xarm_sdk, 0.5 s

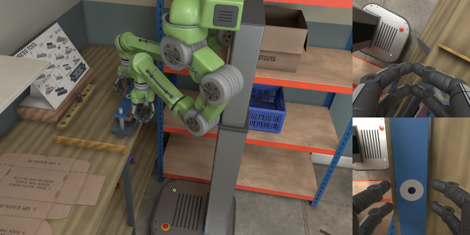R 375 -103 141, 0 1 -100, 100 1 0, 56, tips 18 -36 147, 18 36 147, -18 36 147, -18 -36 146. L 252 97 162, 0 0 -100, 91 41 0, 0, tips 18 8 145, 18 -5 146, -18 -6 146, -18 7 146. Base. Camera -54 1106 985, 13 -78 -62, -98 -19 3
right.set_servo_cartesian([375.2, -103.4, 141.3, 179.7, -0.3, 90.5])
right.set_gripper_position(377)
right.move_thumb(18.4, -35.9, 146.5)
right.move_index(18.4, 36.0, 146.7)
right.move_middle(-18.4, 35.7, 146.6)
right.move_ring(-18.4, -35.8, 146.5)
left.set_servo_cartesian([251.6, 97.4, 162.4, 179.9, 0.0, 114.4])
left.set_gripper_position(0)
left.move_thumb(18.4, 8.3, 145.3)
left.move_index(18.4, -4.6, 146.0)
left.move_middle(-18.4, -6.1, 146.1)
left.move_ring(-18.4, 6.7, 145.8)
base.move(0.0, 0.0, 0.0)

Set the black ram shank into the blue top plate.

right.set_servo_cartesian([430.4, -111.3, 164.1, 179.8, -0.1, 77.9])
right.set_gripper_position(266)
right.move_thumb(18.3, -26.1, 145.6)
right.move_index(18.4, 24.5, 145.2)
right.move_middle(-18.4, 24.2, 145.1)
right.move_ring(-18.4, -24.4, 145.0)
left.set_servo_cartesian([251.1, 97.3, 162.6, 179.9, 0.0, 114.4])
left.move_thumb(18.4, 5.5, 144.4)
left.move_index(18.4, -0.8, 144.3)
left.move_middle(-18.4, -2.4, 144.0)
left.move_ring(-18.4, 2.9, 144.5)
base.move(0.0, 0.2, 0.0)
